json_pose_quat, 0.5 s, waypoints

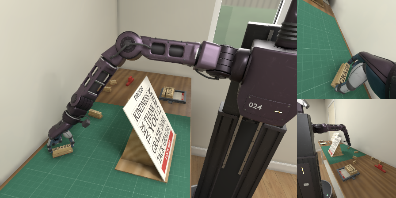R 374 -629 828, 0 0 -100, 82 -57 0, 41, tips 13 2 105, 12 75 105, 5 36 57, -8 35 50, -18 34 46. Base. Camera 734 -123 1363, -80 -36 -48, -44 90 7
{"arm": {"position": [0.374, -0.629, 0.828], "rotation": [0.003, -0.887, -0.463, 0.000], "gripper": 0.041, "thumb": [0.013, 0.002, 0.105], "index": [0.012, 0.075, 0.105], "middle": [0.005, 0.036, 0.057], "ring": [-0.008, 0.035, 0.050], "little": [-0.018, 0.034, 0.046]}, "base": [0.000, 0.000, 0.000]}

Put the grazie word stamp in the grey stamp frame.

{"arm": {"position": [0.375, -0.629, 0.853], "rotation": [0.003, -0.885, -0.466, 0.000], "gripper": 0.026, "thumb": [0.013, 0.008, 0.105], "index": [0.013, 0.069, 0.105], "middle": [0.005, 0.037, 0.057], "little": [-0.017, 0.034, 0.046]}}
